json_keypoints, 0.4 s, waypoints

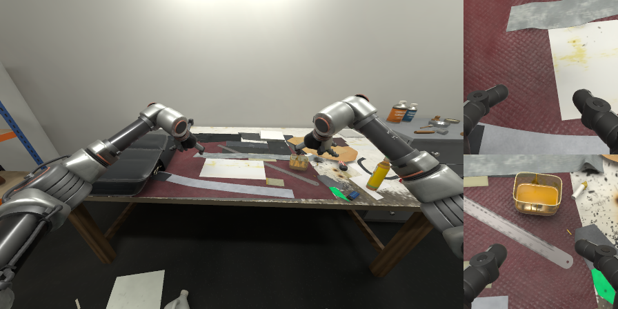R 734 -304 882, 60 -15 -78, -9 -99 12, 64, tips 0 -42 145, 23 101 131, 0 40 146, -23 98 134. L 784 214 851, 62 -3 -79, -21 -97 -13, 61, tips 0 40 145, 23 -102 129, 0 -38 147, -23 -102 130. Base. Camera 140 4 1195, 87 3 -49, 4 -100 0
{"right": {"points": [661.2, -286.2, 976.5, 737.3, -262.8, 877.4, 729.8, -345.7, 887.5], "thumb": [0.0, -41.7, 145.3], "index": [23.0, 100.6, 131.0], "middle": [0.0, 39.9, 146.1], "ring": [-23.0, 97.6, 133.5]}, "left": {"points": [709.7, 218.1, 945.7, 775.5, 175.2, 846.3, 792.2, 253.7, 856.5], "thumb": [0.0, 40.1, 144.9], "index": [23.0, -102.3, 129.0], "middle": [0.0, -38.5, 146.6], "ring": [-23.0, -101.9, 129.9]}, "base": [0.0, 0.0, 0.000]}

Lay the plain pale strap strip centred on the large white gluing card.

{"right": {"points": [569.3, -180.1, 931.8, 630.7, -151.9, 824.2, 623.2, -235.3, 830.8], "thumb": [0.0, -42.3, 144.6], "index": [23.0, 103.6, 128.0], "middle": [0.0, 40.2, 146.2], "ring": [-23.0, 102.2, 128.9]}, "left": {"points": [650.1, 240.2, 926.7, 700.0, 195.4, 819.1, 718.2, 274.9, 825.5], "thumb": [0.0, 40.6, 145.0], "index": [23.0, -102.7, 128.7], "middle": [0.0, -39.5, 146.2], "ring": [-23.0, -102.3, 129.9]}, "base": [0.0, -0.1, 0.000]}
